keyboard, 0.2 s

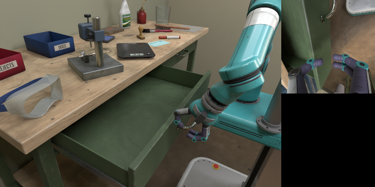R 134 374 425, -37 90 23, 76 43 -48, 19, tips 0 -18 108, 10 16 109, -10 16 109. Camera 502, 1 50 86, 100 -2 0

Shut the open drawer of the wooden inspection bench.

> f41 s2
